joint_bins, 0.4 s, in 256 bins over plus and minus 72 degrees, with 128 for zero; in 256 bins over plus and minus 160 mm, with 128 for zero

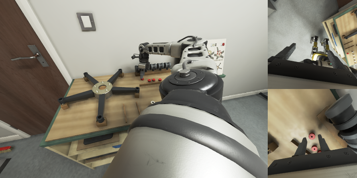R joints 65 92 -78 73 -85 78 -30, 323 -628 55, 0 0 -100, 20 -98 0, 39. L joints 169 41 -124 90 -34 115 -136, 295 235 485, 0 0 -100, 0 -100 0, 110. Torso joints 371. Base. Head -60 42. Camera 82 -72 451, 37 -64 -67, -87 -50 0

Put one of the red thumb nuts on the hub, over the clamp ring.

124 127 125 127 130 122 128 90 128 128 128 128 128 128 128 255 128 128 128 128 128 128
